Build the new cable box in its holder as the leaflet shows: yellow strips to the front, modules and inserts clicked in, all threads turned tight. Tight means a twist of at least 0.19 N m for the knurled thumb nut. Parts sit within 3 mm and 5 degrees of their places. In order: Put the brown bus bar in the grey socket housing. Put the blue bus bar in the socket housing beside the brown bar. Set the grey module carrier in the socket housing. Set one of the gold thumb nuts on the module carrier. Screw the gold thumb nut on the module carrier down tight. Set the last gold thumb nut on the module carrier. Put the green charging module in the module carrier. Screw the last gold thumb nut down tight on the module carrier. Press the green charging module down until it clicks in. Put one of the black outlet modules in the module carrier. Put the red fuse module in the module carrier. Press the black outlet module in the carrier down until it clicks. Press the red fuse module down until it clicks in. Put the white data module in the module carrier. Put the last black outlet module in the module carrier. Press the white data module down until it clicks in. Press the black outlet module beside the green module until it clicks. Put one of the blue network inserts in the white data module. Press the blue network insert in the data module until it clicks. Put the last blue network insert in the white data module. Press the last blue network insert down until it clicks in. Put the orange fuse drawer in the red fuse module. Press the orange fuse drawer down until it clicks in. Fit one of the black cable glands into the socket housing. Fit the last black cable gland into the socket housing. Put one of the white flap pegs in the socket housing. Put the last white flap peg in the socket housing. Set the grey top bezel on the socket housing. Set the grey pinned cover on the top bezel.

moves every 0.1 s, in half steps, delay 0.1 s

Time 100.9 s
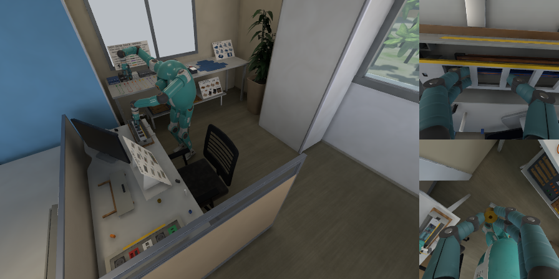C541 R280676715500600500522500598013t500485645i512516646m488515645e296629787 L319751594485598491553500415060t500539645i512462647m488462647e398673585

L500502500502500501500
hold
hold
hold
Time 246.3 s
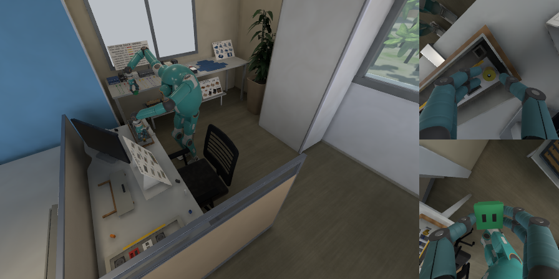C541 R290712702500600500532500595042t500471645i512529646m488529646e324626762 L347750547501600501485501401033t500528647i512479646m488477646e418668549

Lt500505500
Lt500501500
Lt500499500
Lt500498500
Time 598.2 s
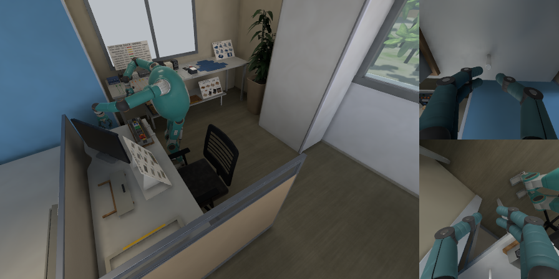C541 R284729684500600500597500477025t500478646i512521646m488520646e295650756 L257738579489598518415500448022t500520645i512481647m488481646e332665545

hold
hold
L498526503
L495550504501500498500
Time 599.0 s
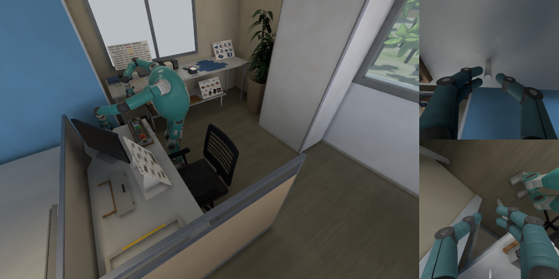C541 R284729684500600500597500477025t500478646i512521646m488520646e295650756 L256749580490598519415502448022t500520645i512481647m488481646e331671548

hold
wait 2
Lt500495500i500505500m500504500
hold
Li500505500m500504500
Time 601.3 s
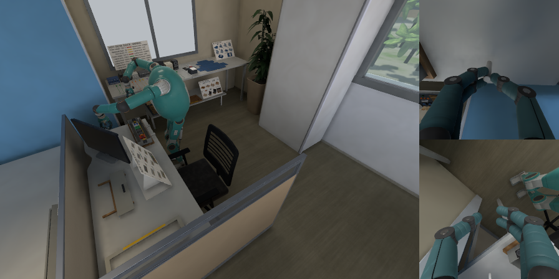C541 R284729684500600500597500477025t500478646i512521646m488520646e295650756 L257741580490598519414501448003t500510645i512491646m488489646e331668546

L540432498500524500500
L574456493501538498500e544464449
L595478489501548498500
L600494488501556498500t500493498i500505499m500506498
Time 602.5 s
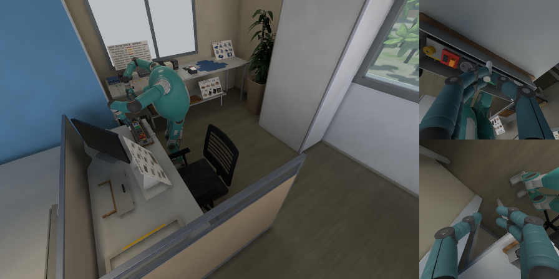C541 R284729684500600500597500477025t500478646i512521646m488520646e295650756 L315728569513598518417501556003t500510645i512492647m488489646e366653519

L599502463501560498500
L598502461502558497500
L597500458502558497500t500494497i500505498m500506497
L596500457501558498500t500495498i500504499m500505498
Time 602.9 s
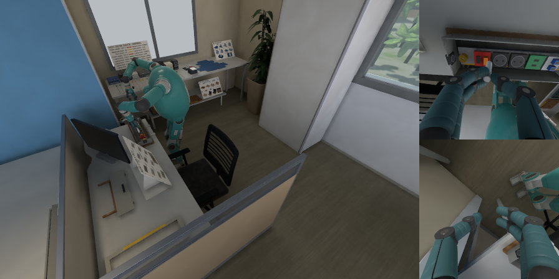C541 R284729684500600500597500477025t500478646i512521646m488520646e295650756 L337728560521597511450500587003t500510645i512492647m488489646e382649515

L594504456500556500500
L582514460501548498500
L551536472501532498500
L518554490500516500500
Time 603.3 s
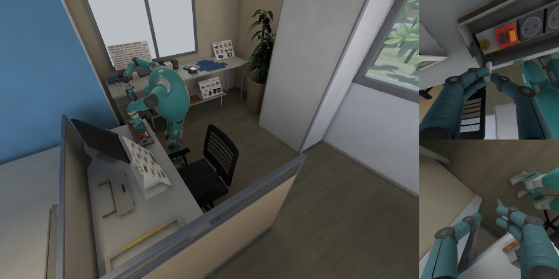C541 R284729684500600499597500477025t500478646i512521646m488520646e295650756 L356730551523597504486499599003t500511645i512492647m488489646e400642515

L504548498e480520498
L498530499
L498512499500500500500
L502506501
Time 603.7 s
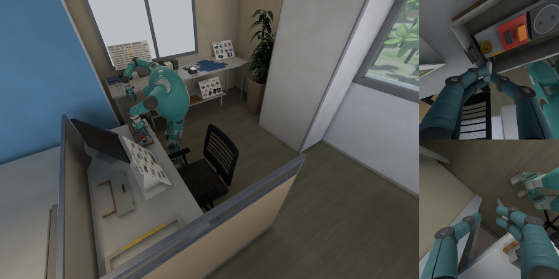C541 R283729684500600500597500477025t500478646i512521646m488520646e295650756 L357739550524597503491499600003t500511645i512492647m488489646e398644514

hold
hold
hold
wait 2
L501504503495500504500
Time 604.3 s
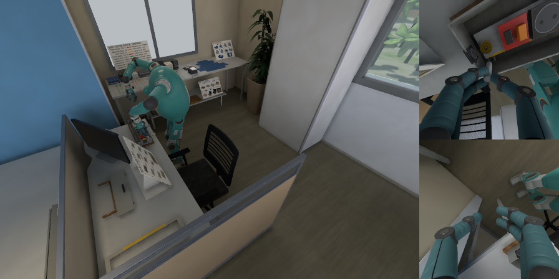C541 R284729684500600500597500477025t500478646i512521646m488520646e295650755 L357739550524597503491499600003t500511645i512492647m488489646e398645514

L502510508493500508500
L503514511494500510500
L502514508494500510500
hold
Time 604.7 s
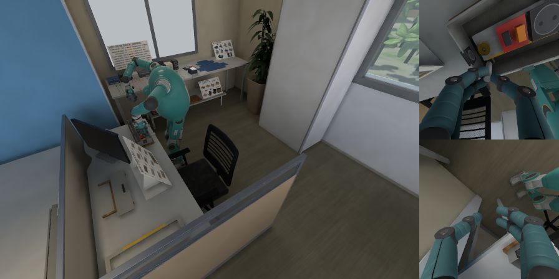C541 R284729684500600500597500477025t500478646i512521646m488520646e295650755 L357742551518598499491503600003t500511645i512492647m488489646e398646514

hold
hold
L500500500
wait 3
L500504500499498502500
L500510500
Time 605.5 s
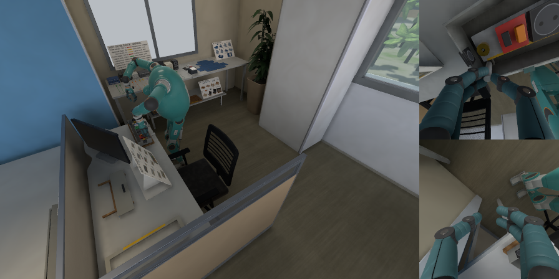C541 R284729684500600500597500477025t500478646i512521646m488520646e295650755 L357742552516599498491504599003t500511645i512492647m488489646e399646514

L502510501
L504508500
L504508500
L502508501
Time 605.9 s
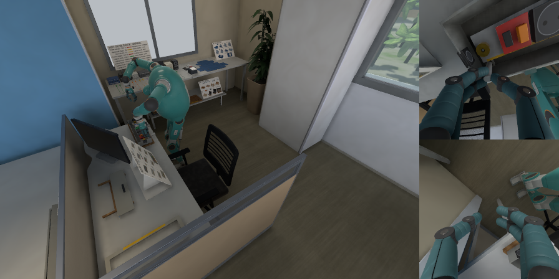C541 R284729684500600500597500477025t500478646i512521646m488520646e295650755 L358744552516599497490504599003t500511645i512492647m488489646e398647514

L497504501
L497502501
hold
hold
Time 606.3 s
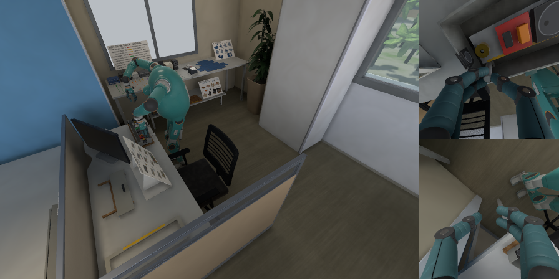C541 R284729684500600500597500477025t500478646i512521646m488520646e295650755 L358745552516599497490504599003t500511645i512492647m488489646e398648514

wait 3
L500508500
L500514500
L500510500
hold
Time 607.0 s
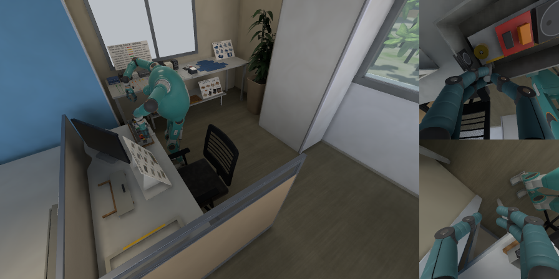C541 R284729684500600500597500477025t500478646i512521646m488520646e295650755 L358747552516599498490504599003t500511645i512492647m488489646e397649514

hold
Lt500496499i500503499m500503499
Lt500499500i500501500m500501500
Lt500501500i500499500m500499500
Lt500502500i500498500m500498500
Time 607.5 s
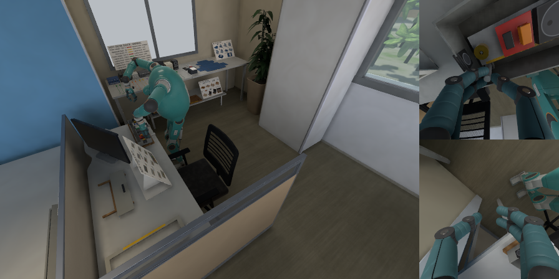C541 R284729684500600500597500477025t500478646i512521646m488520646e295650755 L358747552516599497490504599004t500511646i512491647m488489646e397649514

Lt500503500i500496500m500497500
Lt500504500i500496500m500496500
Lt500504500i500496500m500496500
Lt500504500
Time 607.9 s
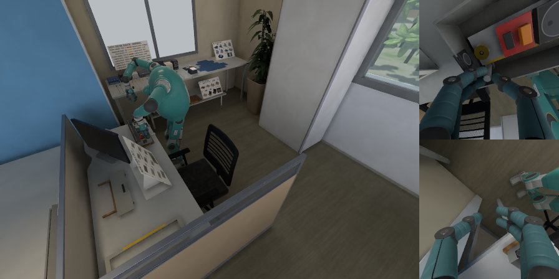C541 R284729684500600500597500477025t500478646i512521646m488520646e295650755 L358747552516599497490504599009t500513645i512488647m488486646e397649514

Lt500504500m500497500
Lt500504500m500496500
Lt500504501
Lt500504501
Lt500504501m500496501
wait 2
R488502512500484500500t500497500i500503500m500503500 L502478501t500504502m500496502
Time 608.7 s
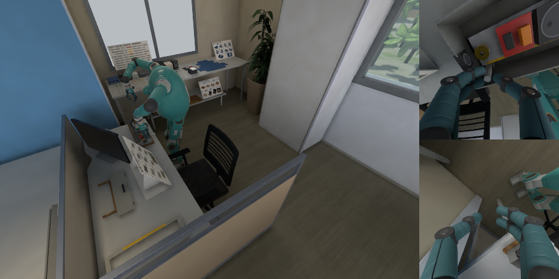C541 R283729684500600500597500477025t500478646i512521646m488520646e295650755 L357747552516599497490504599014t500516644i512486647m488484645e397649514

R474504524502468501500 L500452500502496501500
R463506534502456501500 L489432496499486502500t500502501i500499500m500501501
R456508539503446499500 L478424489497476501500t500498500m500503500
R451508539503442499500 L471430485497470501500
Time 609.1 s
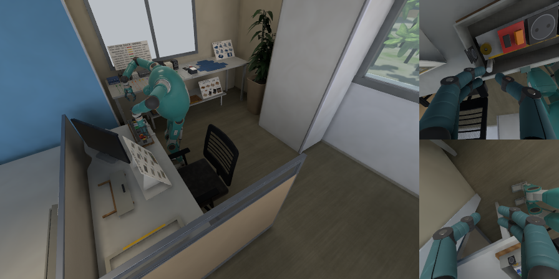C541 R277730690499600500600501504030t500476646i512523646m488523646e297650758 L356736551515599498482505598019t500519646i512485647m488482647e401644514

R451508536502440501500 L471438483499466502500t500498499
R448508532502440501500 L471444483499464502500i500500499
R449508528503440499500 L474444482496464502500
R449508523503440499500 L476444481496466502500
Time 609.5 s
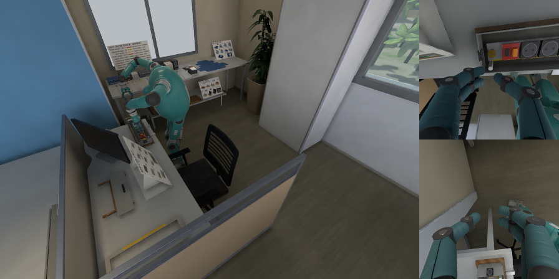C541 R266732698499600501588500547031t500475646i512524646m488523646e299650760 L350722548514599500457506590015t500517645i512485647m488484647e403638516

R447508519502440501500 L478444478496466502500
R446508517502440501500 L481444477496466502500
R449508512503444499500e485502482 L483444478498466503500
R458506508503454499500 L484444476498466503500
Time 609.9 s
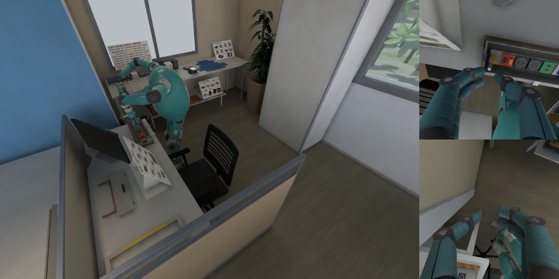C541 R254733702499600502559499581031t500475646i512524646m488523646e297651759 L345710543512599501435507576015t500517645i512485646m488484647e406634517

R469504505502466501500 L485444475498466503500
R485502502502480501500 L488444474498464503500
L490444473497464505500
L493444473497466505500
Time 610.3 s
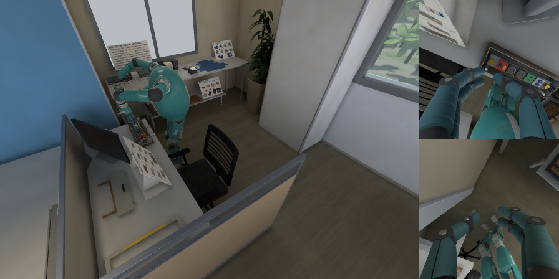C541 R249734703498600503540498592031t500475646i512524646m488523646e295652756 L342697537509600502417506556015t500517645i512485646m488484647e408632518

L494444471497466505500
L495444469498466503500
L495444469498466503500
L498444468497466505500
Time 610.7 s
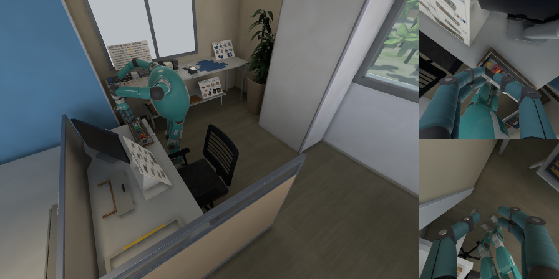C541 R249734703498600503540498592031t500475646i512524646m488523646e295652756 L340685531505600501405504532015t500517645i512485646m488484647e411630519

L501446468497468505500
L502456473497474505500
L501470482498480503500
L499484490
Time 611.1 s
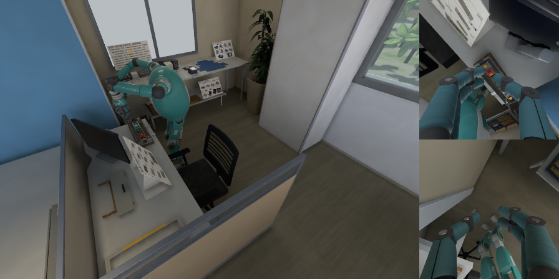C541 R249734703498600503540498592031t500475646i512524646m488523646e295652756 L340674524501600500401501510015t500517645i512485646m488484647e413628520

L499496497500498500500
hold
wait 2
B496501499
B491502497
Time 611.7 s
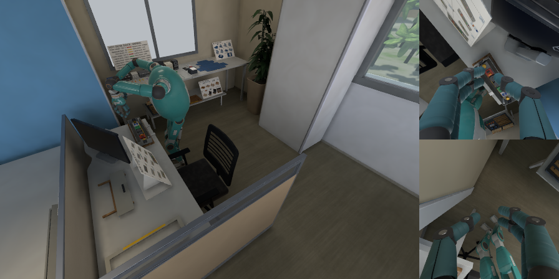C541 R249734703498600503540498592031t500475646i512524646m488523646e295652756 L340673524500600500400500507015t500517645i512485646m488484647e413628520

B487502494
B483502493
B478503491
B474504490
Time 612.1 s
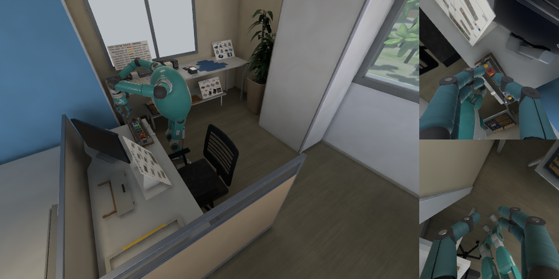C541 R255734706498600503541498591031t500475646i512524646m488523646e302652758 L343673525500600500400500509015t500517645i512485646m488484647e416628521

B470505488
B467505486
B463505485
B459506484
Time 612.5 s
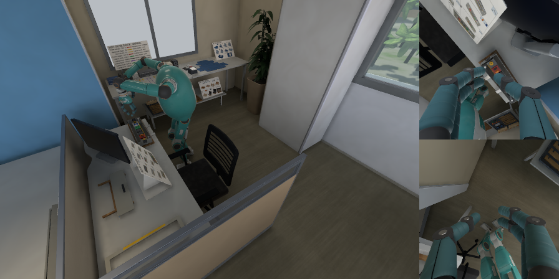C541 R270734713498600503545498589031t500475646i512524646m488523646e319652763 L351673529500600500401500513015t500517645i512485646m488484647e424628521

B455507482
B452508480
B449508479
B445509478
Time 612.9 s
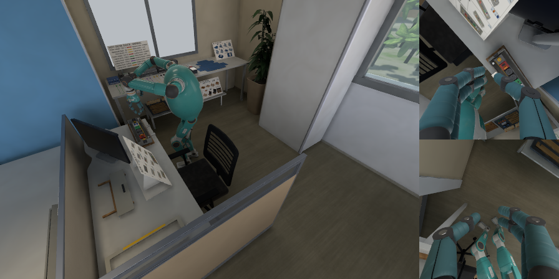C541 R293734722498600503549498587031t500475646i512524646m488523646e344652769 L364673534500600500402500518015t500517645i512485646m488484647e437628522

B443509476
B440510475
B438510475
B435510474
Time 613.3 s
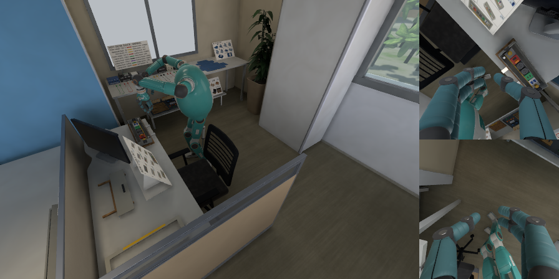C541 R324734732499600503556498583031t500475646i512524646m488523646e378652775 L381673539500600500403500525015t500517645i512485646m488484647e452628522

B433511473
B433511473
B431511472
B430512471
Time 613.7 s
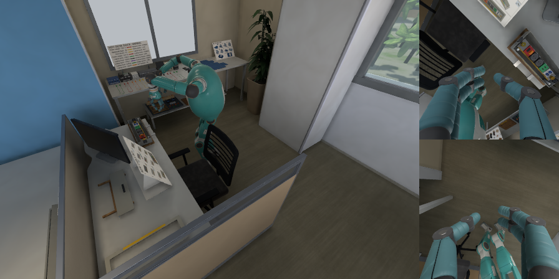C541 R360734740499600503562498578031t500475646i512524646m488523646e418652779 L401673543500600500406500533015t500517645i512485646m488484647e471628521

B429512471
B427512470
B427512470
B428512471
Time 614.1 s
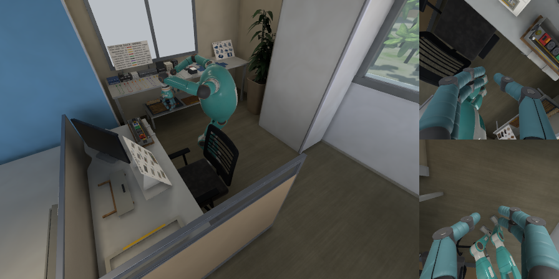C541 R400734746499600503569498572031t500475646i512524646m488523646e462652779 L423673546500600500409501542015t500517645i512485646m488484647e490628518

B428512471
B429512471
B429512471
B429511471
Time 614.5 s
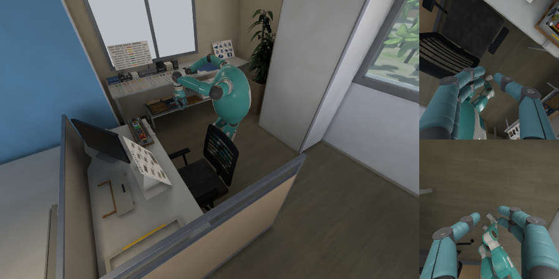C541 R441734748500600503576498566031t500475646i512524646m488523646e505652776 L446673547500600500413500550015t500517645i512485646m488484647e510628512

B429511471
B431511472
B434511473
B435511474
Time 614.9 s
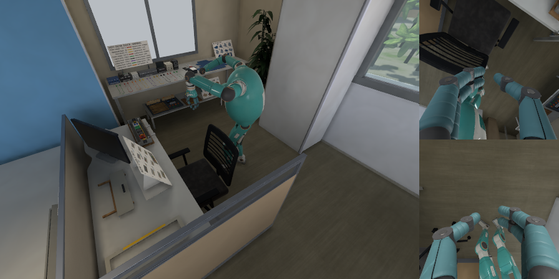C541 R481734747500600503581498559031t500475646i512524646m488523646e547652769 L468673546500600500418500557015t500517645i512485646m488484647e529628506

B437511475
B440510475
B443509476
B445508478
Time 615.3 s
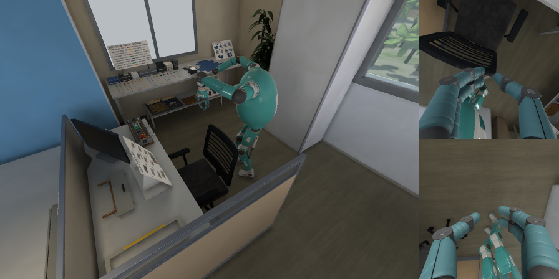C541 R516734742500600503585498552031t500475646i512524646m488523646e584652759 L487673543500600500423500564015t500517645i512485646m488484647e545628498

B447508479
B451508480
B454507481
R497500501 B457507482
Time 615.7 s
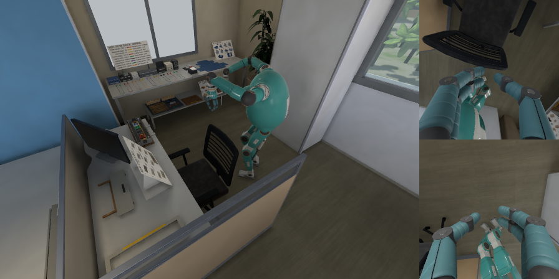C541 R545734737500600503589498546031t500475646i512524646m488523646e614652749 L503673540500600500427500569015t500517645i512485646m488484647e557628491

B462506484
B465505486
B469504488
B473504489
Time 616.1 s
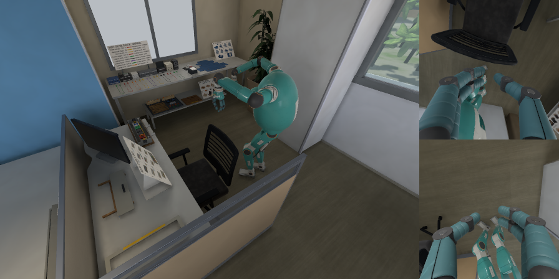C541 R567734731500600503591498542031t500475646i512524646m488523646e636652740 L515673537500600500431500572015t500517645i512485646m488484647e567628485

B478504491
B481503492
B486502494
L499500502 B490501496
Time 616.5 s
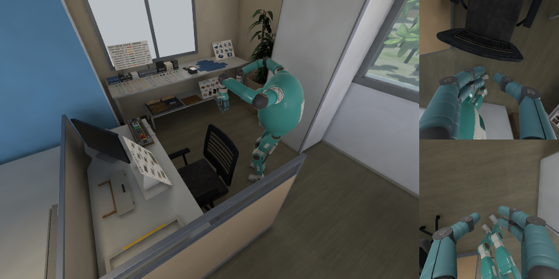C541 R579734727501600503592498539031t500475646i512524646m488523646e649652734 L522673534500600500433500574015t500517645i512485646m488484647e572628482

B494501498
hold
B497502500
B493504500
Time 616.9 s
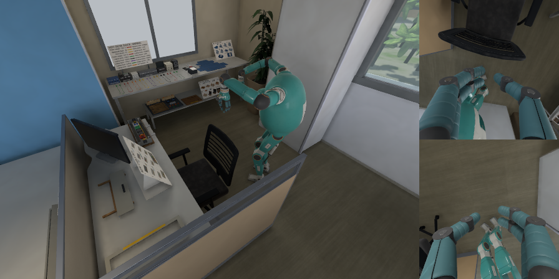C541 R583734726501600503592498538031t500475646i512524646m488523646e653652732 L524673534500600500433500575015t500517645i512485646m488484647e574628480

B488507500
B484510500
B480513500
B476516500
